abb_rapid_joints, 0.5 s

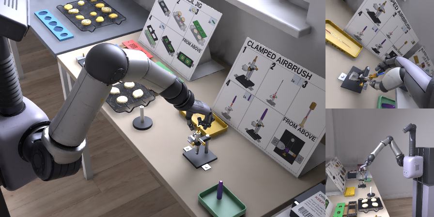R joints 159 15 4 114 -78 -28 88, 515 -219 139, 0 0 -100, 89 -46 0, 26, tips 12 20 104, 20 59 105, 5 59 106, -8 34 54. Torso joints 663. Base. Camera -240 -892 972, 53 59 -61, 74 -68 -1
MoveAbsJ [158.5,14.6,4.0,114.5,-77.7,-28.1,87.6], vmax, fine, tool0;
g_MoveTo 26.3;
Set_thumb [11.8,19.9,104.3];
Set_index [20.0,58.8,105.2];
Set_middle [5.4,58.8,105.7];
Set_ring [-8.4,34.1,53.8];
Set_torso [663.4];
Set_base [0.0,0.0,0.0];

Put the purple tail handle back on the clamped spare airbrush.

MoveAbsJ [163.8,19.8,7.9,111.8,-70.2,-37.0,76.3], vmax, fine, tool0;
g_MoveTo 26.7;
Set_thumb [12.8,20.1,104.2];
Set_index [19.9,59.3,105.1];
Set_middle [5.3,58.9,105.7];
Set_ring [-8.4,33.8,55.2];
